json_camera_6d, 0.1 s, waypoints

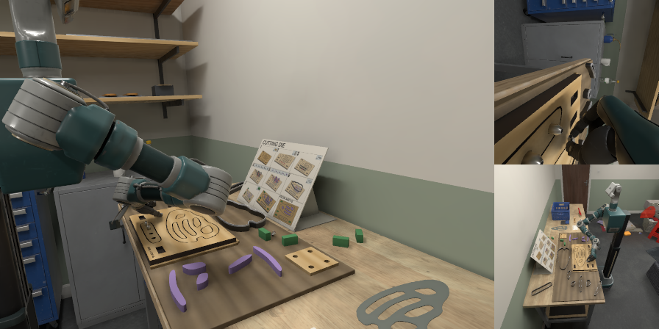R -322 177 1081, 56 49 67, -73 -9 67, 0, tips 15 35 124, 16 57 126, 7 44 64, -10 41 57, -22 41 52. Base. Camera 416, -5 -98 -19
{"arm": {"position": [-0.322, 0.177, 1.081], "rotation": [-0.393, 0.866, -0.307, -0.732, -0.093, 0.675], "gripper": 0.000, "thumb": [0.015, 0.035, 0.124], "index": [0.016, 0.057, 0.126], "middle": [0.007, 0.044, 0.064], "ring": [-0.010, 0.041, 0.057], "little": [-0.022, 0.041, 0.052]}, "base": [0.000, 0.000, 0.000]}

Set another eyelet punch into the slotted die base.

{"arm": {"position": [-0.322, 0.157, 1.076], "rotation": [-0.388, 0.867, -0.312, -0.731, -0.083, 0.677], "gripper": 0.001, "thumb": [0.017, 0.045, 0.121], "index": [0.018, 0.046, 0.122], "middle": [0.007, 0.045, 0.063], "ring": [-0.010, 0.041, 0.057], "little": [-0.021, 0.041, 0.052]}, "base": [0.000, 0.000, 0.000]}
